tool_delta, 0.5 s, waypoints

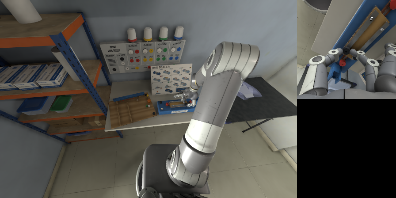R 337 733 527, 0 100 1, -63 -1 78, 20, tips 0 -23 176, 30 114 165, 0 20 178, -30 112 167. Base. Camera 1683, 0 79 61, 100 0 0

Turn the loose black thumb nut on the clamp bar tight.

R501500497500500395509t500496500i500507495m500505500r500508495
